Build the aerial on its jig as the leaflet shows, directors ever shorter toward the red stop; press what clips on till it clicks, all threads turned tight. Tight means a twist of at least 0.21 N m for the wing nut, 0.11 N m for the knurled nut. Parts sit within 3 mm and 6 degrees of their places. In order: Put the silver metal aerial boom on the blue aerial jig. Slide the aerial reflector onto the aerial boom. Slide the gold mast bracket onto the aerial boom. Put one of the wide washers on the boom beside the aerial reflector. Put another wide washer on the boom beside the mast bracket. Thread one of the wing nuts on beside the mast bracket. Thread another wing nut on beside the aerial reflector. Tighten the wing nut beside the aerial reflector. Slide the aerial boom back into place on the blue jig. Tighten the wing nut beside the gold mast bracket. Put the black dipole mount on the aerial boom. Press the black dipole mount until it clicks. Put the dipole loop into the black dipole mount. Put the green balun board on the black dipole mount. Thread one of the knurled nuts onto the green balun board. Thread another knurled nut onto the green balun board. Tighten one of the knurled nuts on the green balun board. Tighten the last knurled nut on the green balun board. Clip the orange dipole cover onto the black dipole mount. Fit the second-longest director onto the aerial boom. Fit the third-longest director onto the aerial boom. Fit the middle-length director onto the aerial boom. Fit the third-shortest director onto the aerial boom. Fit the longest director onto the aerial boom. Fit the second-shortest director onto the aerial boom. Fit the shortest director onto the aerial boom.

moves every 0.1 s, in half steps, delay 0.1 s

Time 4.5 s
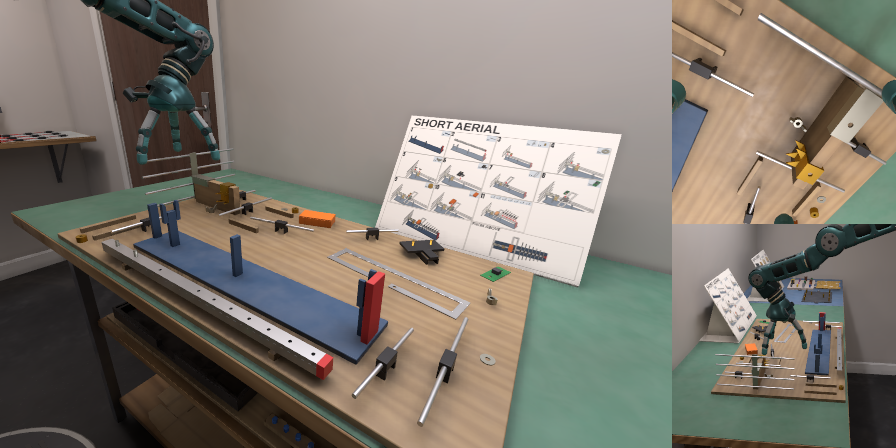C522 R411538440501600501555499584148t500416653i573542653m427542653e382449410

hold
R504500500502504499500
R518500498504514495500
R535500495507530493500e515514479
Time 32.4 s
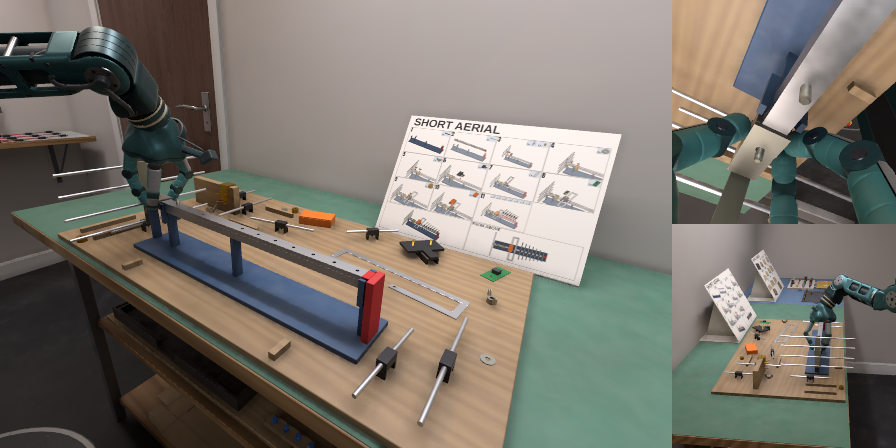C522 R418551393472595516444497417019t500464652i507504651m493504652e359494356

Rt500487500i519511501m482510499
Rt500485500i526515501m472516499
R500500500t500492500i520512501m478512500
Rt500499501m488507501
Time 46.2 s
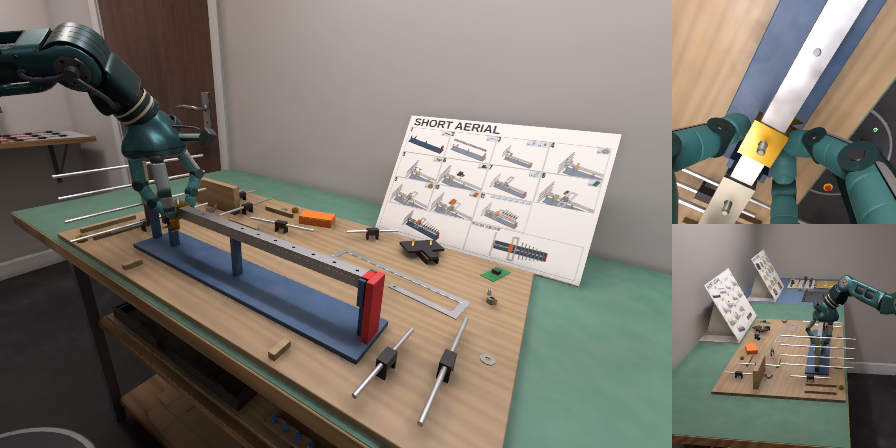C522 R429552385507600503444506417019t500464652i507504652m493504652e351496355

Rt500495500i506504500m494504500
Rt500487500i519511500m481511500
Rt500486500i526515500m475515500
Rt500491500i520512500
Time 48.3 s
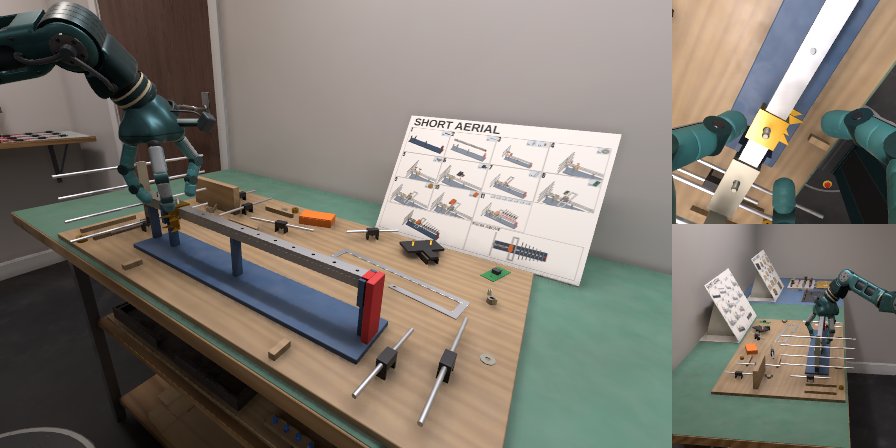C522 R429544385507600503444506417062t500460652i534520653m466520652e351496355

hold
hold
B500500499
B500500494
B500500487
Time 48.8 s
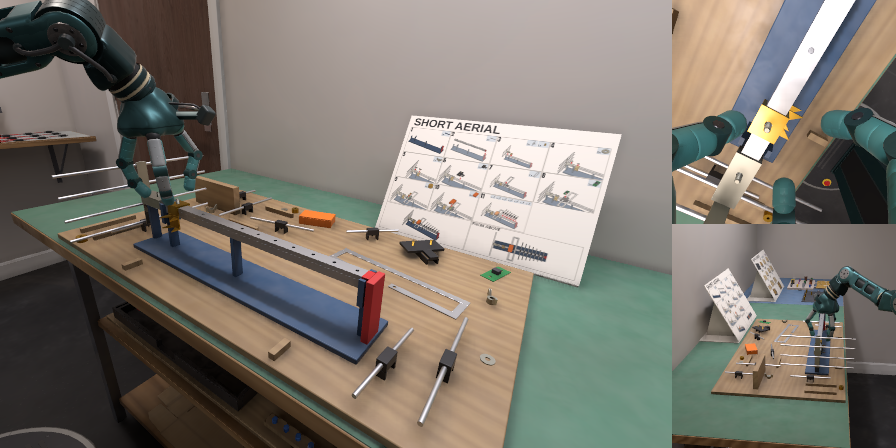C522 R429543385507600503444506417062t500460652i534520653m466520652e352496355

B500500479
B499500472
R501500497 B499500465
B499500458
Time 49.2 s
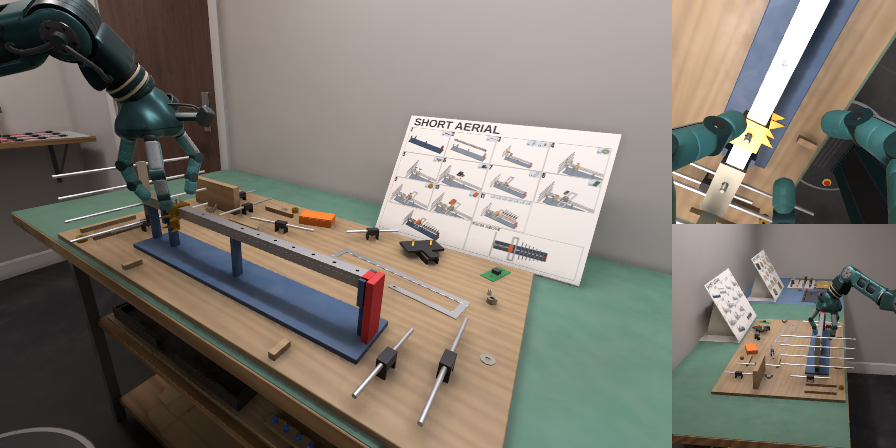C522 R432543379507600502440506420062t500460652i534520653m466520652e353496354

B499500452
B498500447
B498500441
B498500435
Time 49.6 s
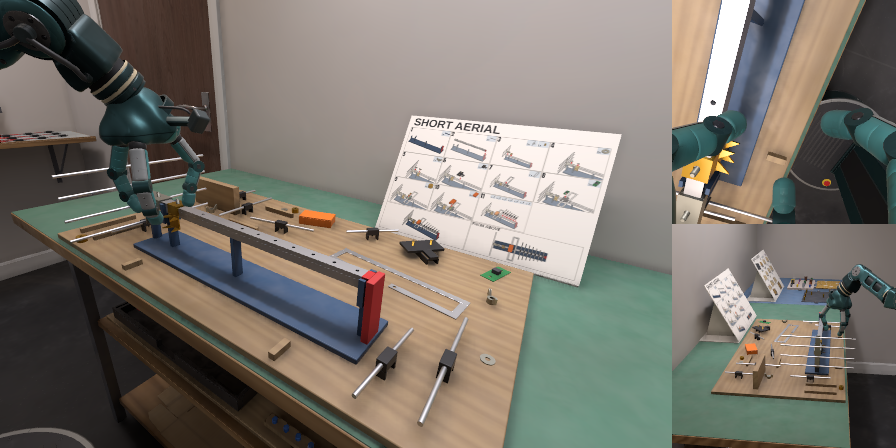C522 R436543363507600502430506429062t500460652i534520653m466520652e355496349

B498500431
B498500427
B498500423
B498500419
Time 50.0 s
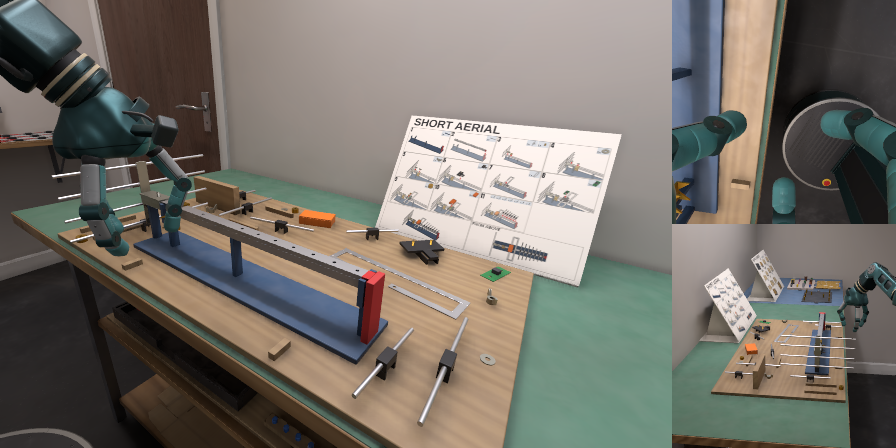C522 R440543340507600500417506444062t500460652i534520653m466520652e356496341

R501500497 B497500416
B497500414
B497500412
B498500411
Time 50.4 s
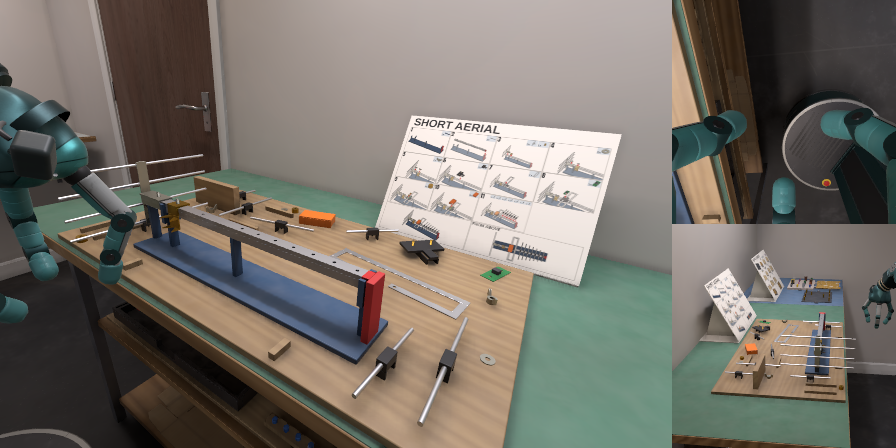C522 R436543307507600498405506468062t500460652i534520653m466520652e356496329

B498500411
B497500411
B497500412
B497500412
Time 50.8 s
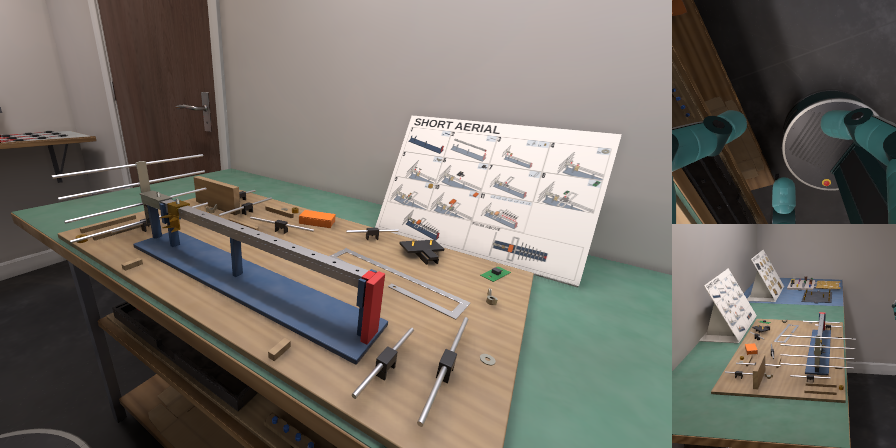C522 R425544278506600497400506493062t500460652i534520653m466520652e354496320

B497500414
B497500417
B498500420
R501500502 B498499424
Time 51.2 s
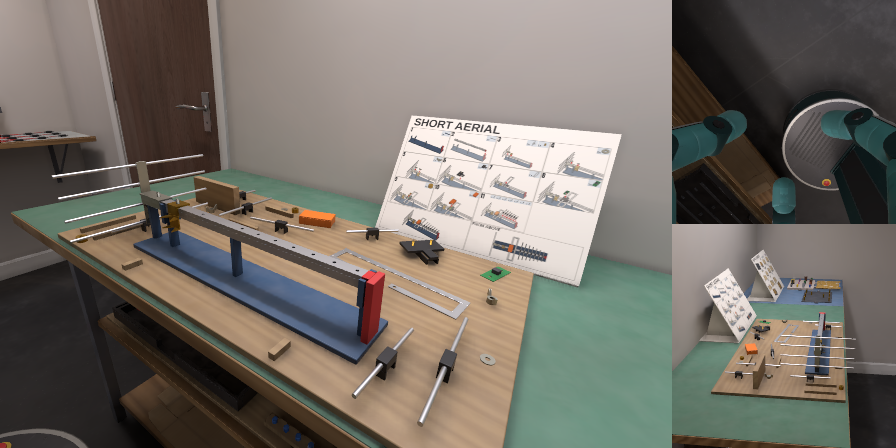C522 R410543256506600495401506515062t500460652i534520653m466520652e350496314

B498499429
B498499433
B498499438
B498499444
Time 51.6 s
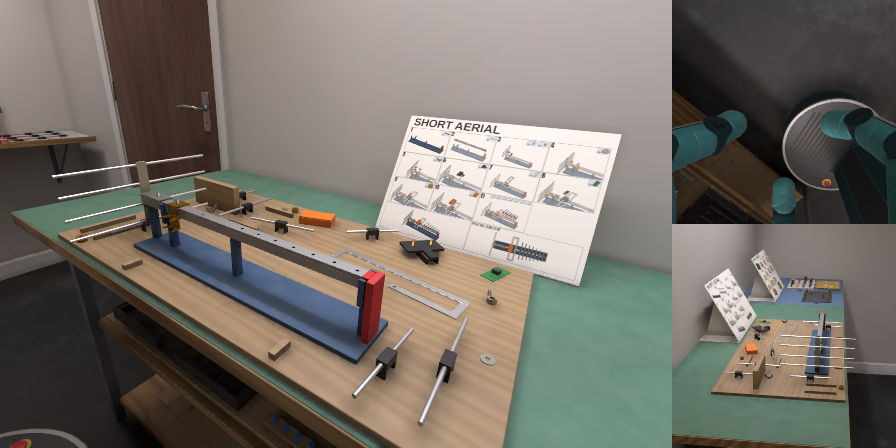C522 R391544239504600494407506535062t500460652i534520653m466520652e345496307

R501498502 B498499450
B498499456
B498499462
B499499469
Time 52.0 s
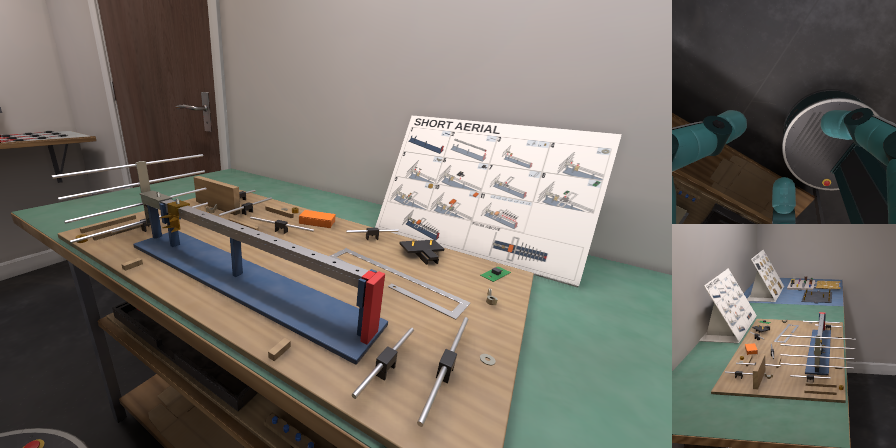C522 R375543228503600494413506550062t500460652i534520653m466520652e339496303

B499499476
B499499483
R503500501 B499499490
B501499496
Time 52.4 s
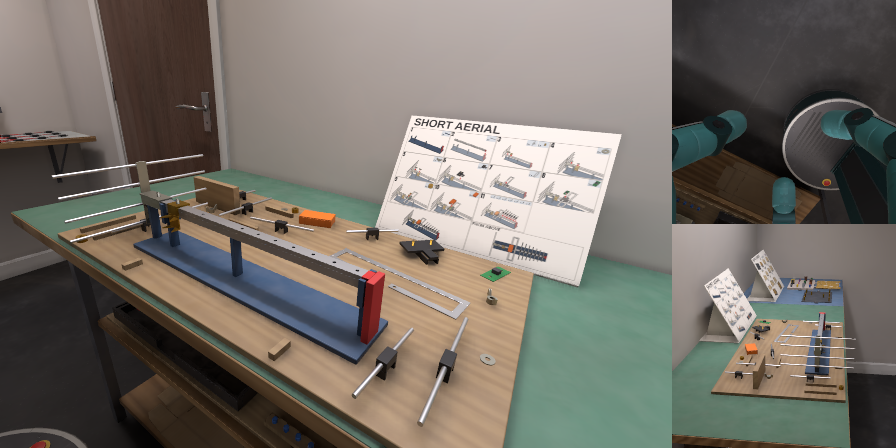C522 R367543225503600493417506555062t500460652i534520653m466520652e337496302

B508499500
B518499502
R503502498 B529499506
B539500510
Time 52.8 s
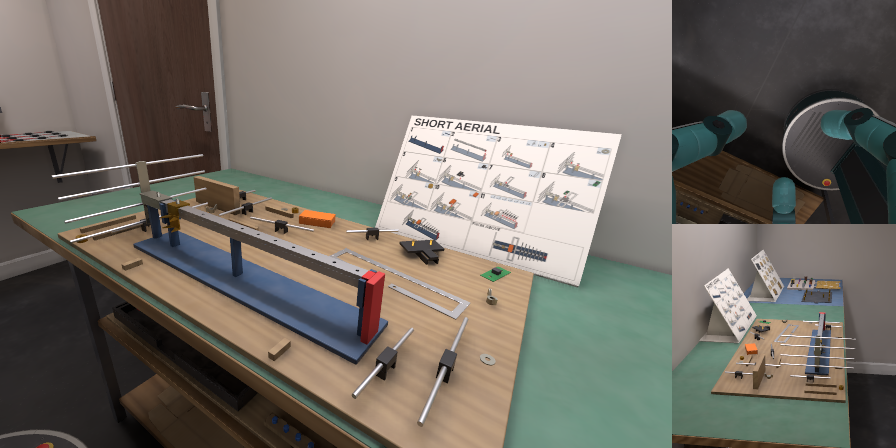C522 R368543222503600493418507557062t500460652i534520653m466520652e342496298

B549500511
B556501510
B562501510
B567502508
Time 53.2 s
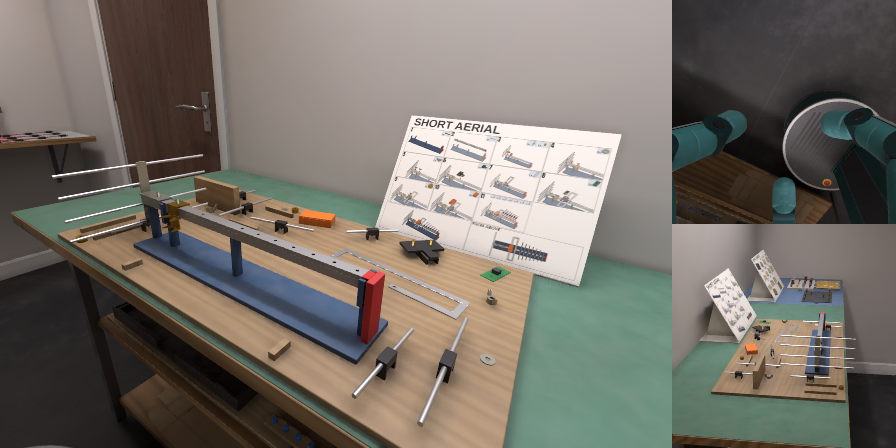C522 R384543212503600493418506557062t500460652i534520653m466520652e355496290

B570502507
B571502505
B570502503
B568502502
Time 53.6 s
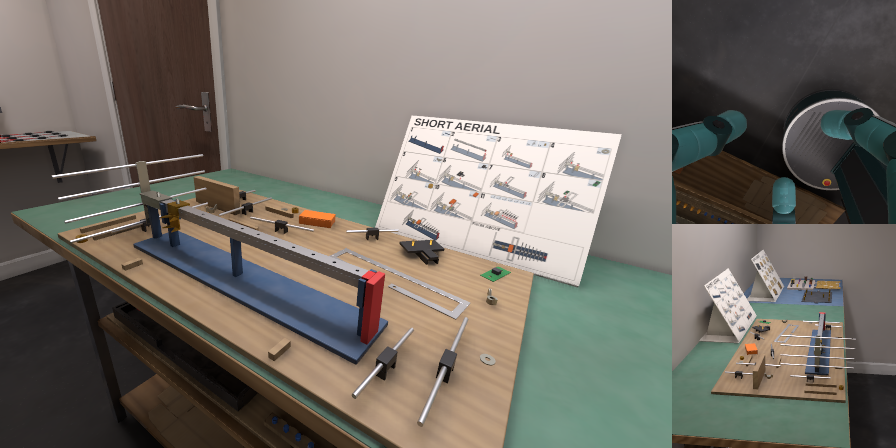C522 R412543194503600493417506556062t500460652i534520653m466520652e386496270

B563502501
B557502499
B549502498
B540502497
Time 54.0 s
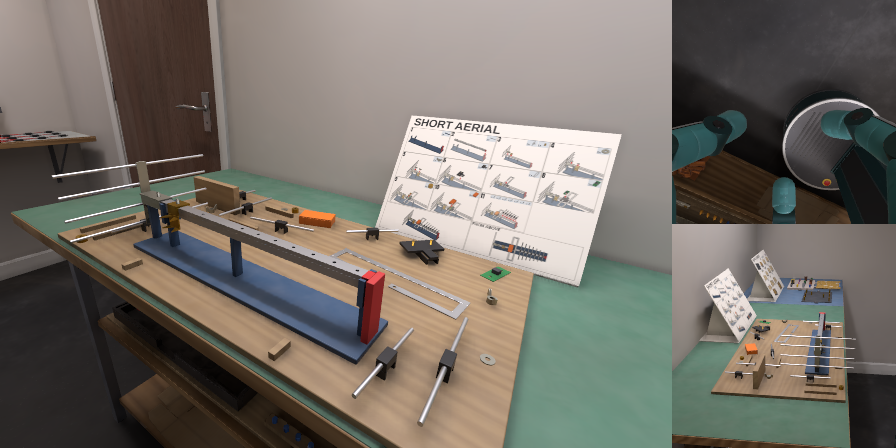C522 R434544180503600493417506556062t500460652i534520653m466520652e406496257

B530502496
B520501496
B509501496
B502501501
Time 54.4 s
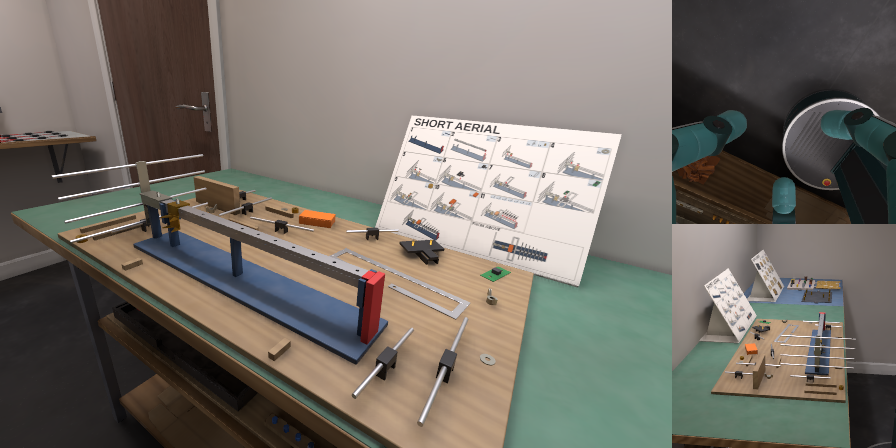C522 R444544174503600494417506556062t500460652i534520653m466520652e413496252

B500501509
B502501518
B503502525
R506502499 B504502532
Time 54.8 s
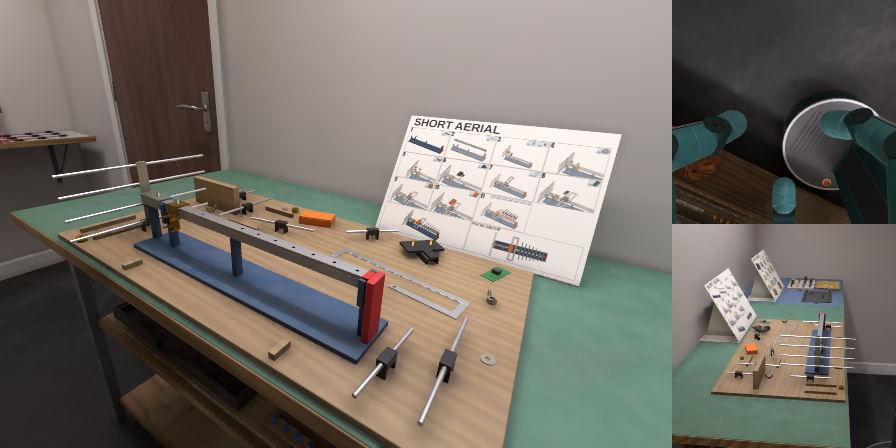C522 R445543175503600493416506554062t500460652i534520653m466520652e414496252

B504502538
B505502544
B505502549
B506502554
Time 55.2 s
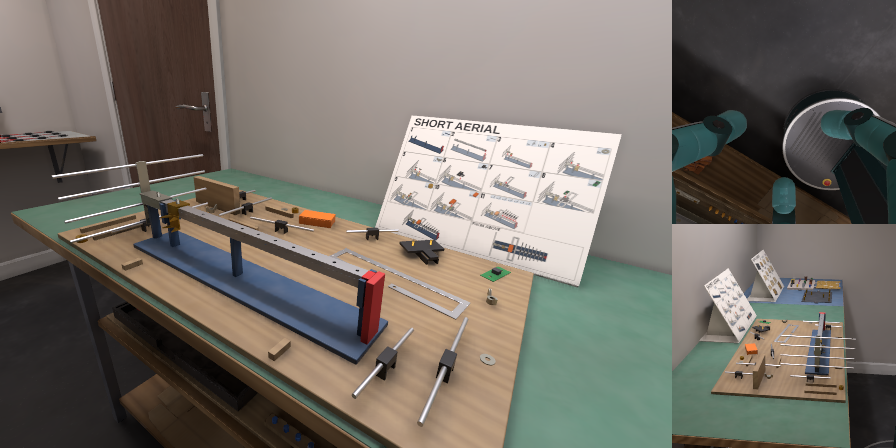C522 R461543181504600494410506543062t500460652i534520653m466520652e421496254

R503500501 B506502560
R503502501500498500500 B507502565
B508502570
B508502573
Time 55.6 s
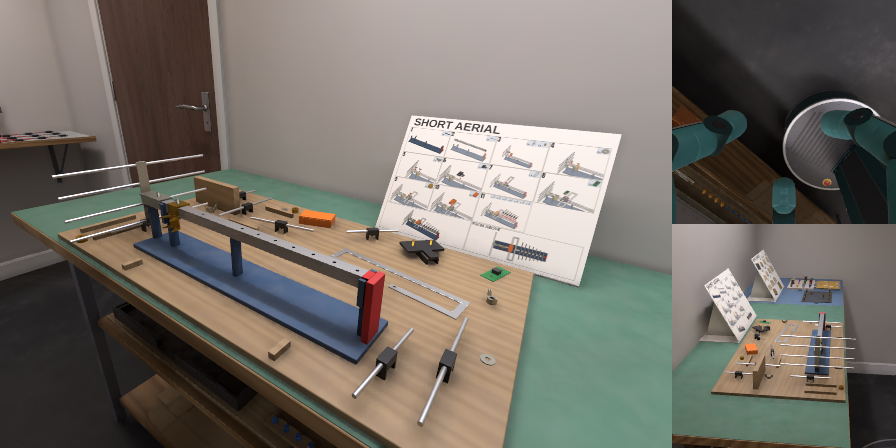C522 R481543194505600495403506525062t500460652i534520653m466520652e429496259

R501498502 B508502576
B508502579
B509502583
B509502585
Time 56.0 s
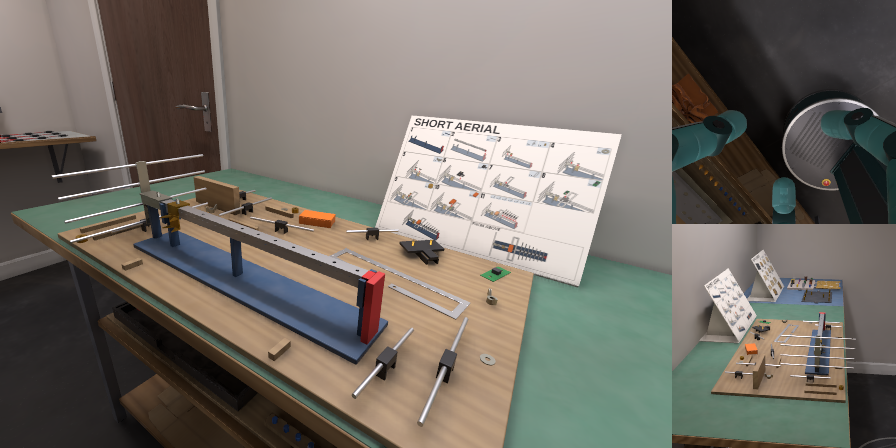C522 R500543212506600496400506506062t500460652i534520653m466520652e435496264

B509503586
B509503587
B509503587
R498500501 B509503586
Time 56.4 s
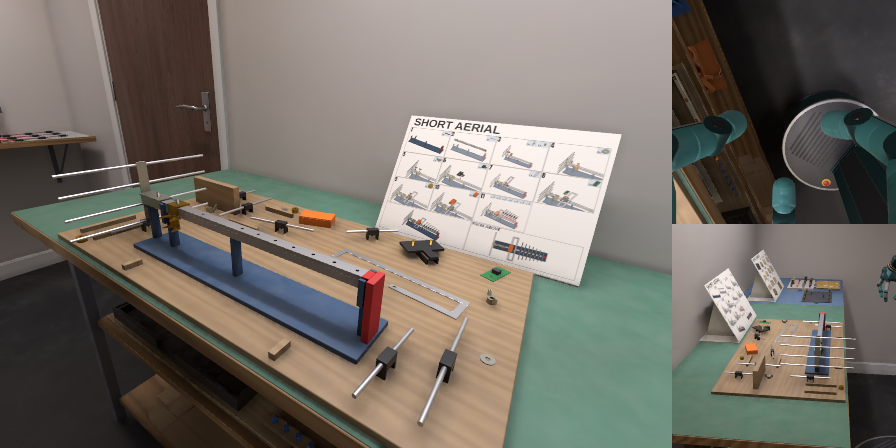C522 R520543243507600498403506477062t500460652i534520653m466520652e444496276

B509503585
B508503584
B508503581
B508503579
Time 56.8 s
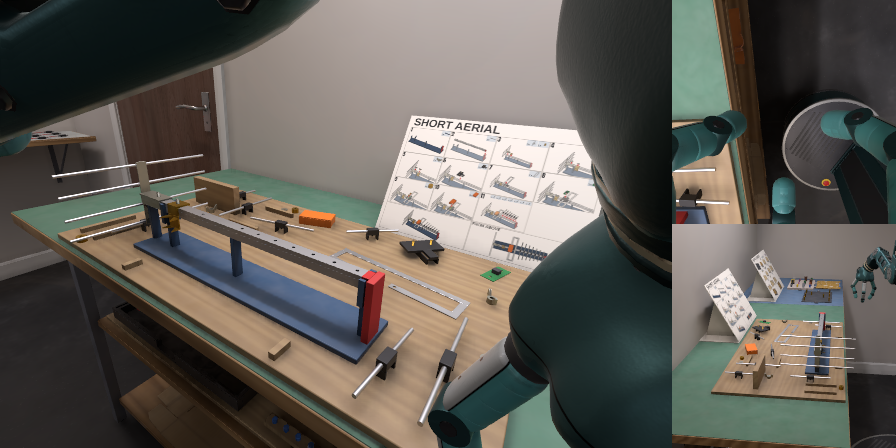C522 R529543270507600499410506457062t500460652i534520653m466520652e447496284

B507503576
B506503571
B505503568
B505503564
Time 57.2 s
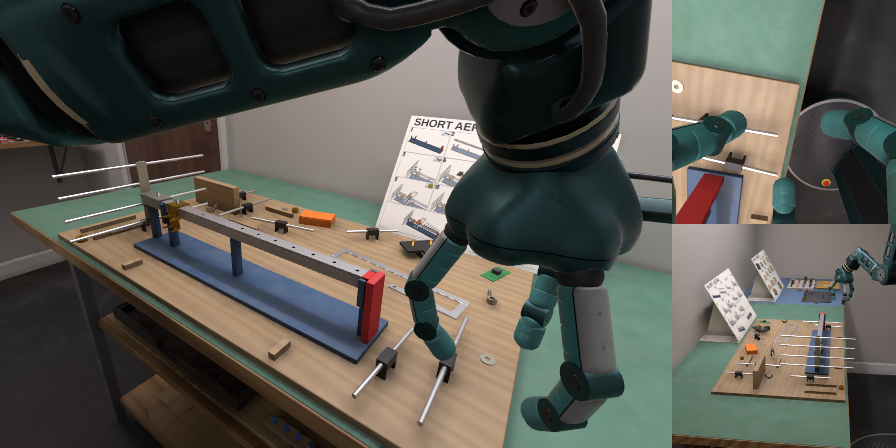C522 R532543302507600501423506436062t500460652i534520653m466520652e449496297

B505503559
B504503553
R502500499 B503503547
B502503542
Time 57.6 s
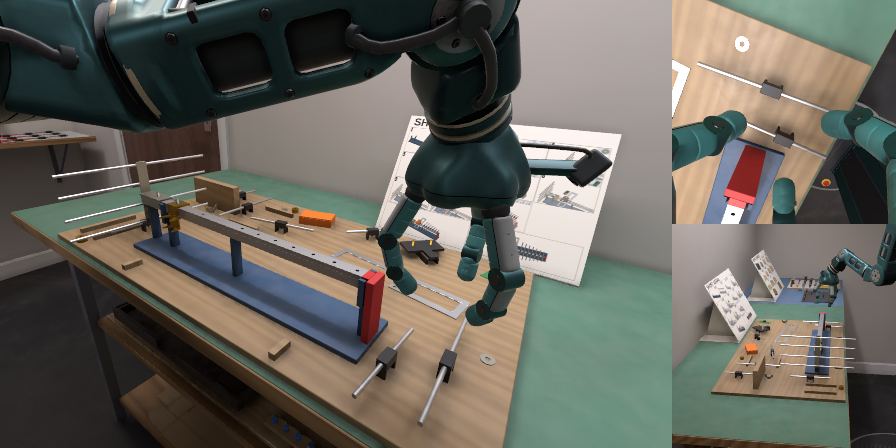C522 R529543321507600502434506425062t500460652i534520653m466520652e448496302

B502503536
B502503529
B501503522
R500500500 B501503514
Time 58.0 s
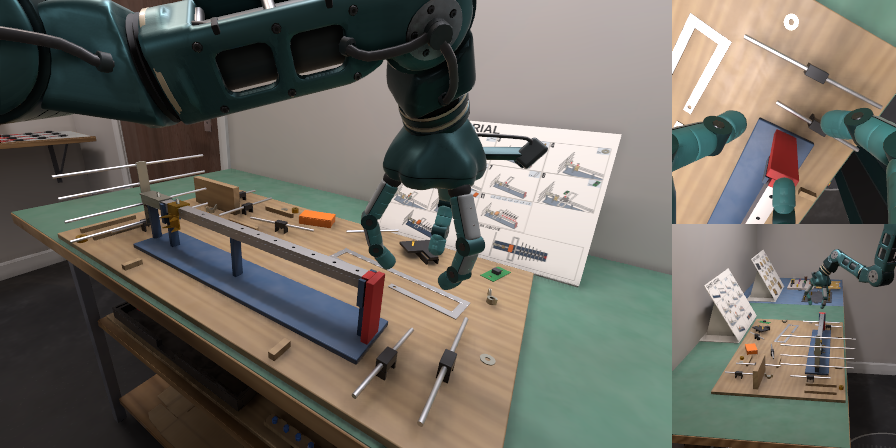C522 R526543335507600503442506419062t500460652i534520653m466520652e448496307

R501500497
hold
hold
hold
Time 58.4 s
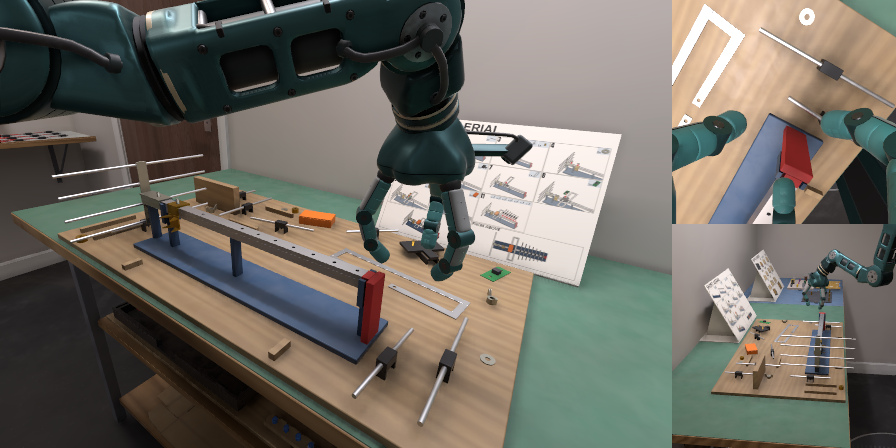C522 R525543337507600503444506418062t500460652i534520653m466520652e447496308

R500500500500502500500
hold
hold
hold
